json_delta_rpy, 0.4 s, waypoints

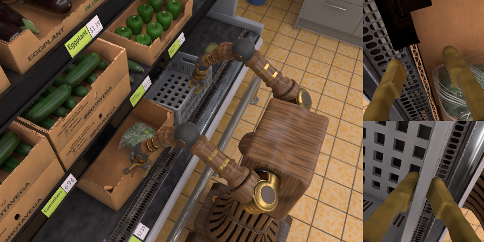R 520 -299 181, 14 -1 -99, -99 1 -14, 10. L 556 205 100, 14 -1 -99, 99 -5 14, 48. Camera 112 780 1493, 23 -54 -81, -89 -45 4

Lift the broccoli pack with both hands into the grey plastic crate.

{"right": {"position": {"x": 0.0, "y": 0.1, "z": 1.7}, "rotation": {"roll": 0.0, "pitch": -0.3, "yaw": 0.1}, "grip": 0.00}, "left": {"position": {"x": 0.0, "y": 0.0, "z": 0.8}, "rotation": {"roll": 0.0, "pitch": 0.1, "yaw": 0.0}, "grip": 0.00}}
